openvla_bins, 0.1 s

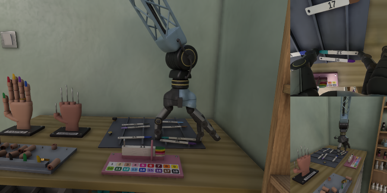R 122 143 639, 0 98 18, 99 3 -16, 122, tips 0 -73 178, 30 125 156, 0 72 179, -30 126 155. Base. Camera 284, 0 -98 -18

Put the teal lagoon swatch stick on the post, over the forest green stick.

127 124 126 128 128 128 179 128 128 128 128 128 128 128 128 128 128 128 128 128 128 128
